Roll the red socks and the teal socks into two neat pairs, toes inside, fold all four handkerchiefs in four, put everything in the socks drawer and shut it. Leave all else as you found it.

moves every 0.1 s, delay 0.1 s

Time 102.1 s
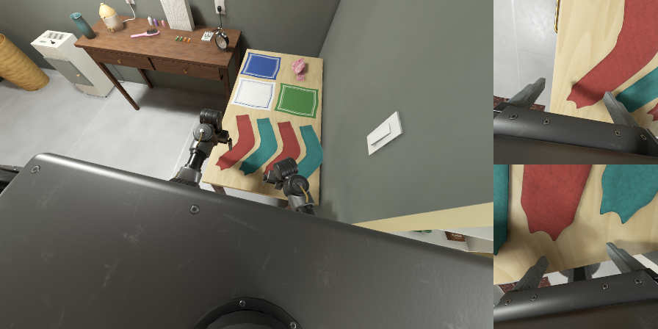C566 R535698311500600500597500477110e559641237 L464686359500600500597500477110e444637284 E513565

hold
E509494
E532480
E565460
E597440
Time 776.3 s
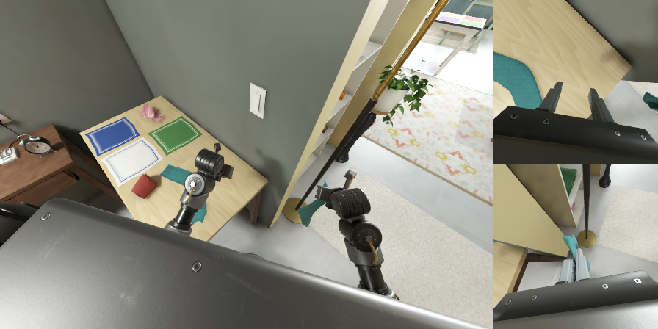C555 R579654323516582555596500473003e586642224 L474662347509594533596500473050e438644266 E515555

B490500480
B487500475
B485500469
R501500499 B483501464
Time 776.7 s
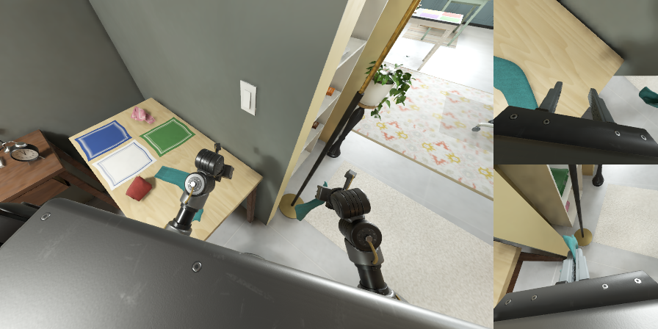C555 R579654323515582555596500473003e586642224 L474662347509594533596500473050e438644266 E515555

L501500500 B481501459
B478501455
R500499499 B475501452
B473501447
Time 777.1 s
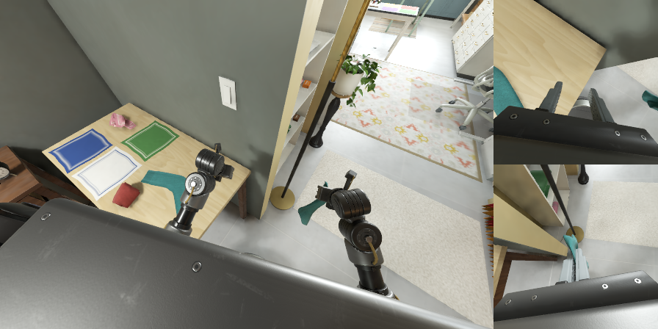C555 R579654323515582556596500473003e585643224 L474662347509594533596500473050e438644266 E515555

B471502442
B469502437
R501500499 B467502435
L500499499 B466502433
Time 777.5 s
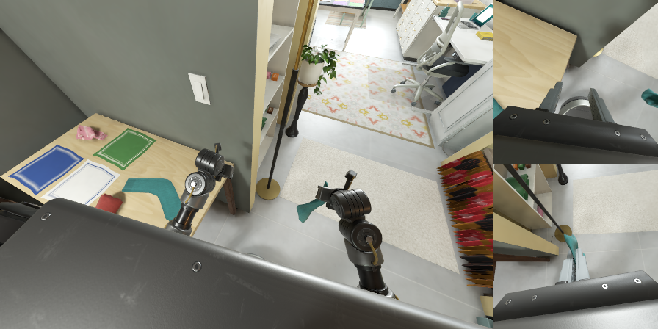C555 R579654323515582556596500473003e584643224 L474662347509594533596500473050e438644266 E515555

R500499499500501500500 L500499499 B465503429
B463503426
B461503424
B461503423
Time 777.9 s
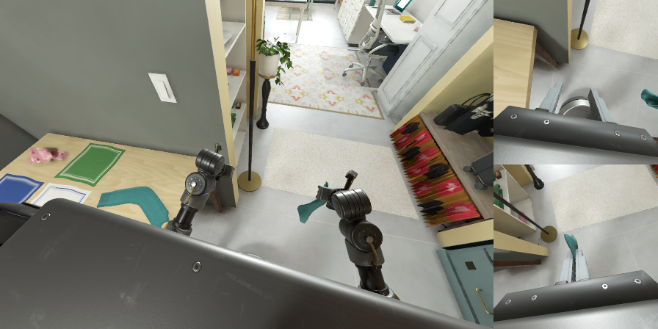C555 R579654323516582555596500473003e585642224 L474662347509594533596500473050e437644266 E515555

B460503421
B458503419
B458504416
B458504416
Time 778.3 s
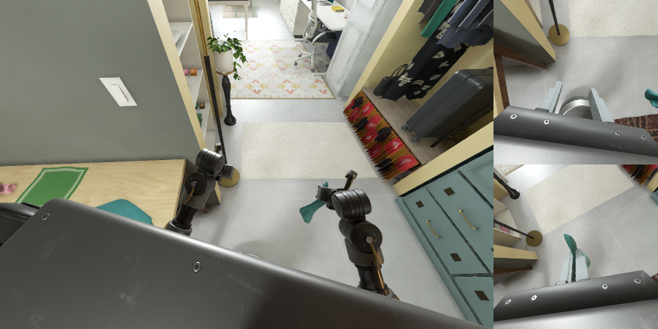C555 R579654323516582555596500473003e585642229 L474662347509594533596500473050e437644267 E515555

B457504417
B458504418
L499500500 B458504417
B458504417
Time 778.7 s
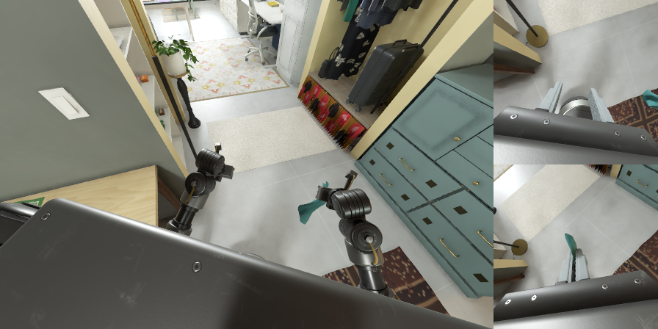C555 R579654323516582555596500473003e585642224 L474662348509594533596500473050e438644267 E515555

B458504418
B459504420
B459504421
B461504424
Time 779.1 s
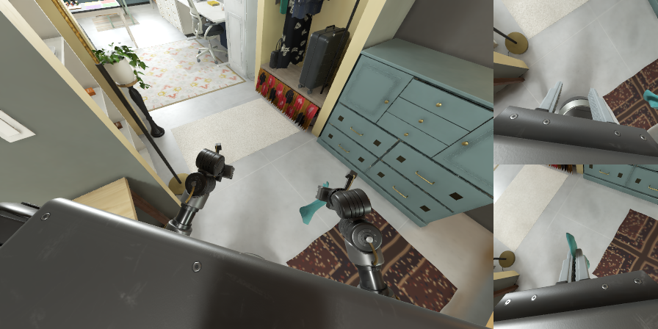C555 R579654323515582555596500473003e585642224 L474662348509594533596500473050e437644267 E515555

B462503426
B463503429
B464503428
B466503432
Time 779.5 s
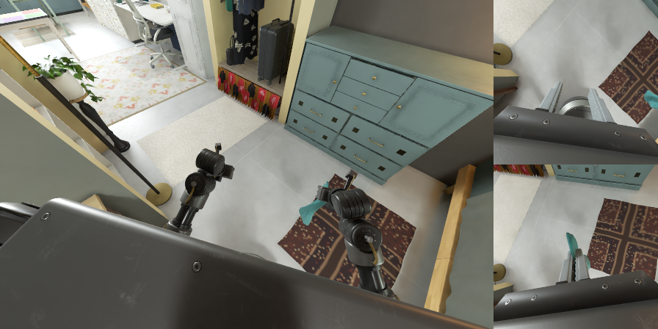C555 R579654323516582555596500473003e585642228 L474662348509594533596500473050e437644267 E515555

B468503437
B469503441
R499500501 B471503444
B473502449
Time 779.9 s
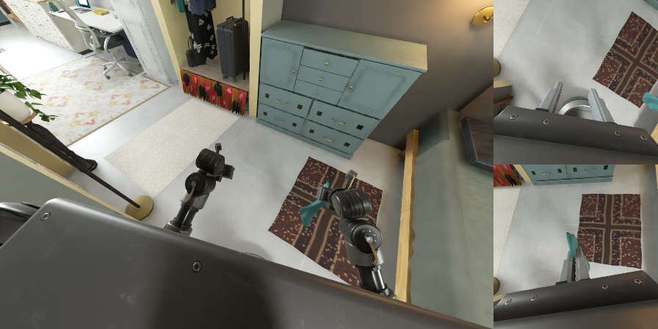C555 R579654323515582555596500473003e585642228 L474662348509594533596500473050e437644267 E515555

L499500500 B475502455
B477502459
R499500501 B480502463
B482502468
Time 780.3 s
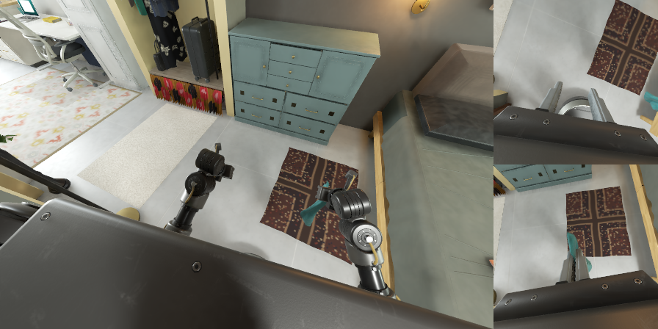C555 R579654323516582556596500473003e585642224 L474662348509594533596500473050e438644267 E515555

B485501473
L499500500 B488501478
B490501482
B492501485
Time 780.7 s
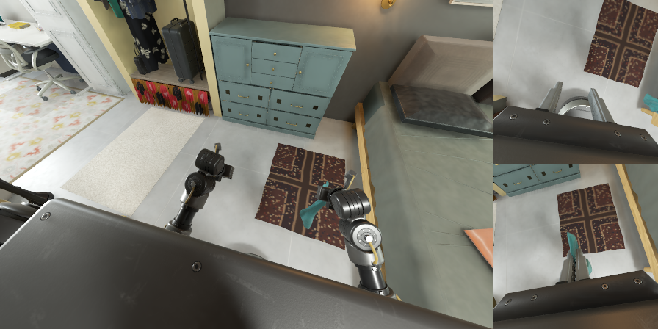C555 R579654323516582555596500473003e586642224 L474662348509594533596500473050e438644267 E515555

R499500501 B495501490
B498501494
B496501496
B488501497
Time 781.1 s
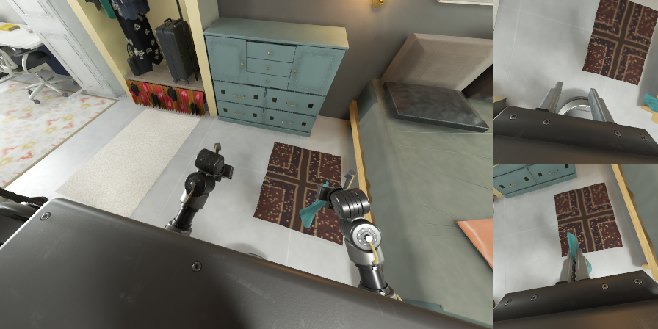C555 R579654323516582555596500473003e586642224 L474662347509594533596500473050e438644266 E515555

R500499499500499500500 B477501500
L499498496500500500500 B466501506
B457500511
B448499512
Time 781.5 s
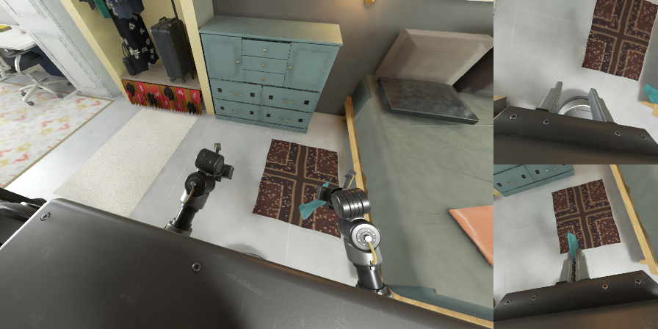C555 R578654323515582555596500474003e584643224 L474662347509594533596500473050e438644266 E515555

B442499510
B438499507
B436498507
B436498507
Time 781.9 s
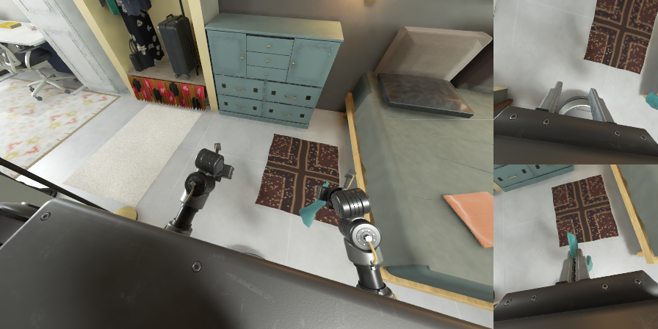C555 R579654323515582555596500474003e585643227 L474662347509594533596500473050e439644270 E515555

R500500500 B437498504
B442498502
B447498502
B455498500
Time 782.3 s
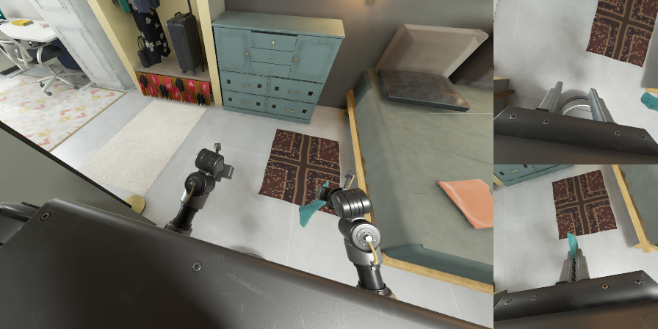C555 R579654323515582556596500474003e585643228 L474662348509594533596500473050e439644270 E515555

B466498499
B476498497
B488498497
hold
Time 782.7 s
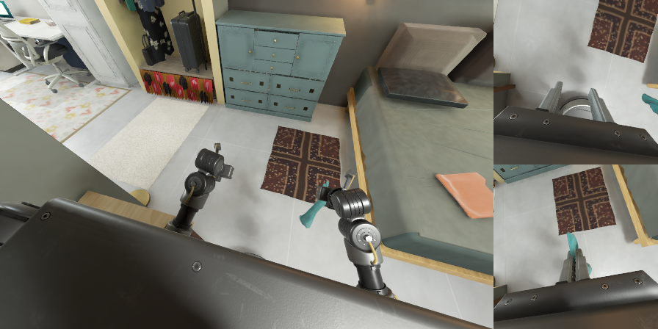C555 R579653324515582556596500474003e585643225 L474662348509594533596500473050e438644268 E515555

hold
hold
hold
hold
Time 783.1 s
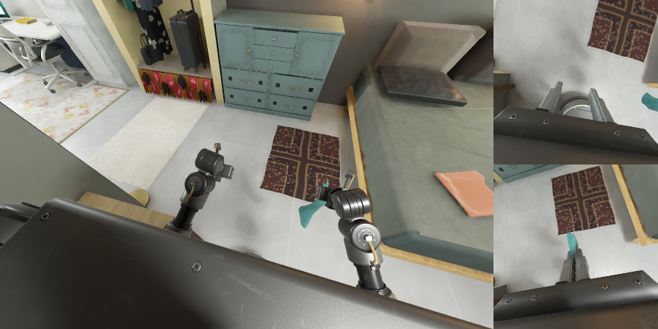C555 R579654323515582555596500474003e584643224 L474662347509594533596500473050e438644266 E515555

hold
hold
B500500500
hold
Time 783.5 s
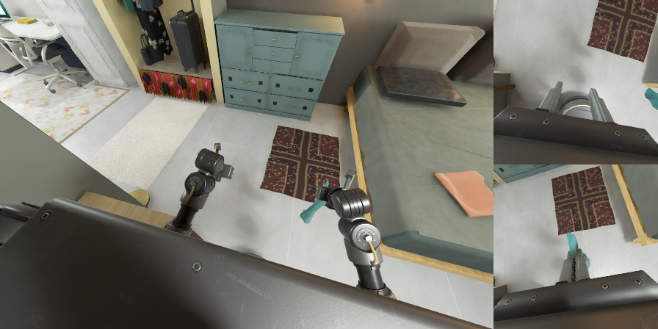C555 R579654323515582555596500474003e584643224 L474662347509594533596500473050e438644266 E515555

hold
hold
hold
hold
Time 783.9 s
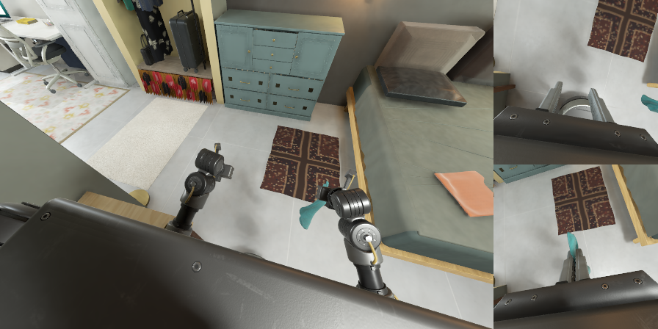C555 R579654323515582555596500474003e584643224 L474662347509594533596500473050e438644267 E515555

hold
hold
hold
hold
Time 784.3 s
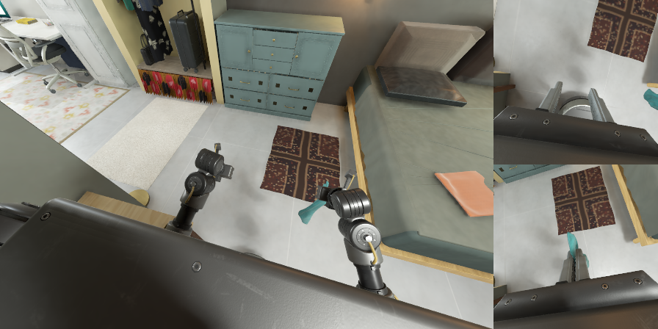C555 R579654323515582555596500474003e584643224 L474662347509594533596500473050e438644267 E515555

hold
hold
hold
hold
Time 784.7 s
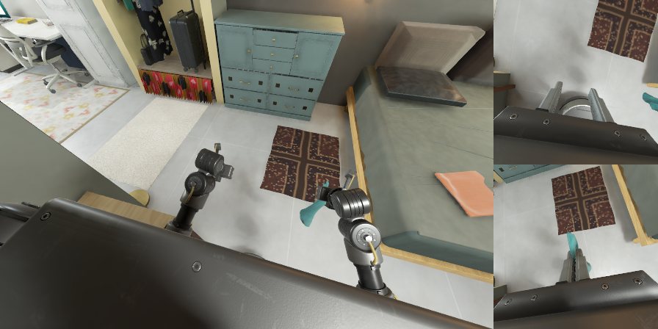C555 R579654323515582555596500474003e584643224 L474662347509594533596500473050e438644266 E515555

hold
hold
hold
hold
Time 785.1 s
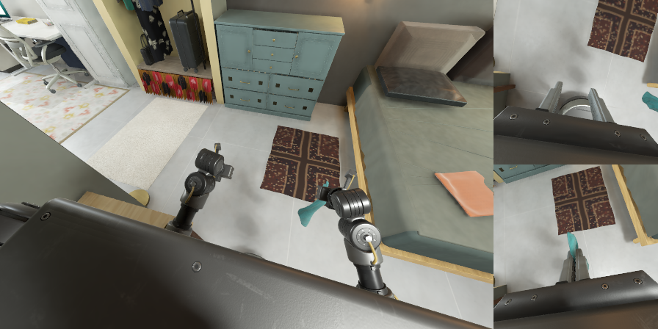C555 R579654323515582555596500474003e584643224 L474662347509594533596500473050e438644267 E515555

hold
hold
hold
hold
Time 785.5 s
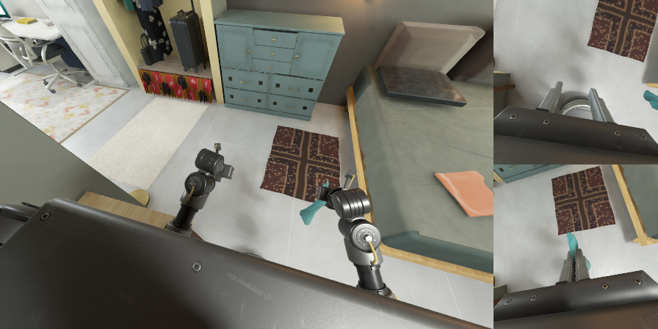C555 R579654323515582555596500474003e584643224 L474662347509594533596500473050e438644267 E515555

hold
hold
hold
hold
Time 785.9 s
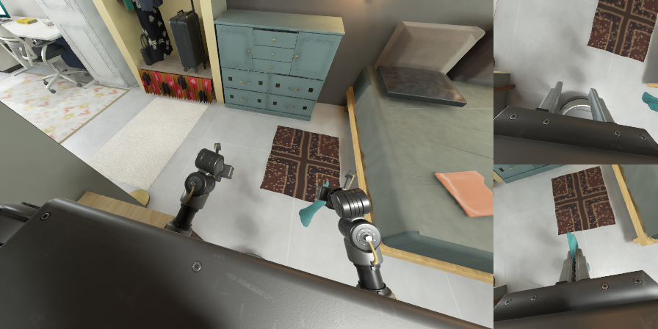C555 R579654323515582555596500474003e584643224 L474662347509594533596500473050e438644267 E515555

hold
hold
hold
hold
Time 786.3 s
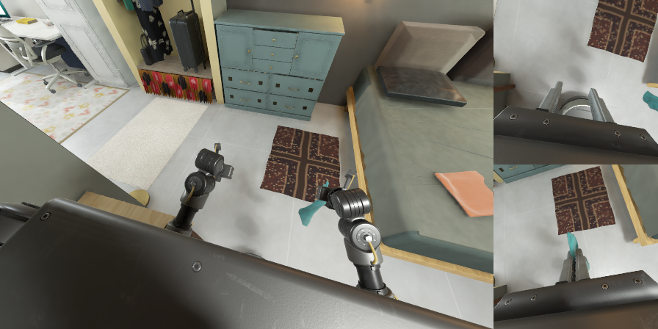C555 R579654323515582555596500474003e584643224 L474662347509594533596500473050e438644267 E515555

hold
hold
hold
hold
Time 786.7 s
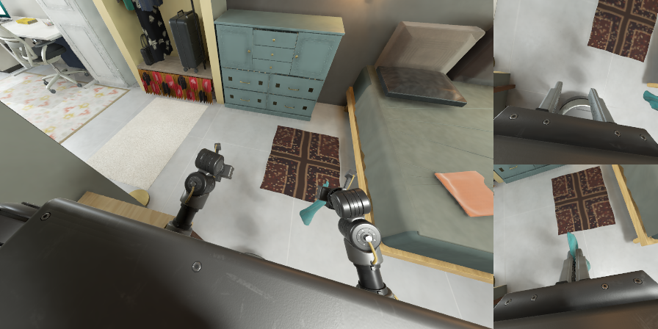C555 R579654323515582555596500474003e584643224 L474662347509594533596500473050e438644267 E515555

hold
hold
hold
R497483514505500499500
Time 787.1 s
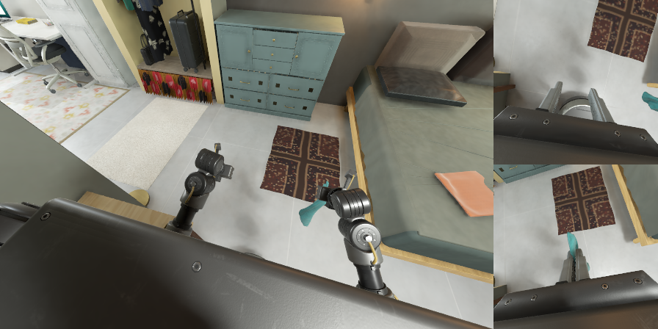C555 R579654323515582555596500474003e584643224 L474662347509594533596500473050e438644267 E515555

R493465529509500498500
R492457536511500497500
R491458537512500497500
R491457536512500497500
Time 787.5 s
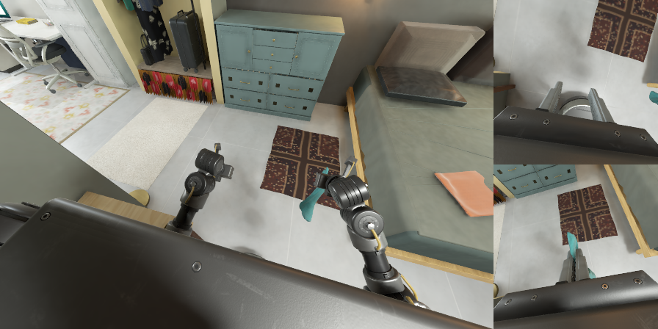C555 R576638336519572567596500473003e597637240 L474662347509594533596500473050e438644266 E515555

R491457535511499497500
R491457534511499497500
R491457534512500497500
R492457535512500497500
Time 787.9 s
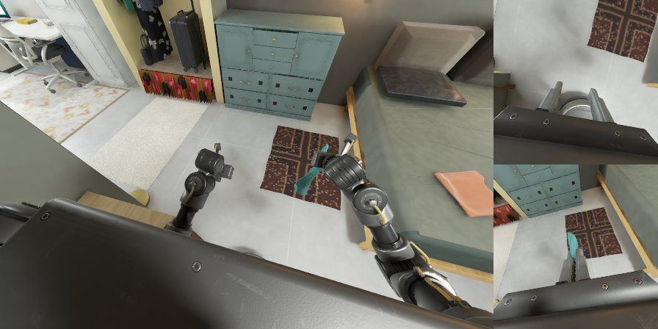C555 R572620351522559578596499474003e606625259 L474662348509594533596500473050e438644267 E515555

R493461533510499498500
R495474521507499499500
hold
R500498499
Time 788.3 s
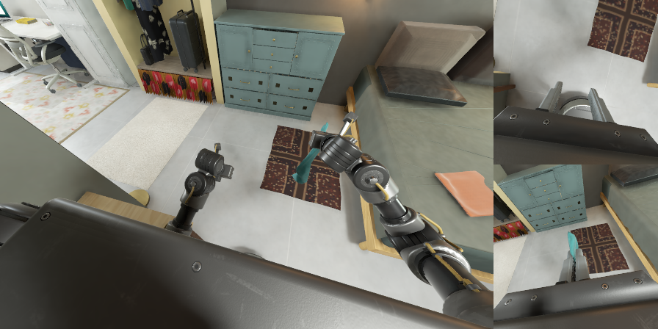C555 R570609360522550584597500474003e610616269 L474662347509594533596500473050e438644266 E515555

hold
hold
hold
R499496500e499495501 L500496500e500496500
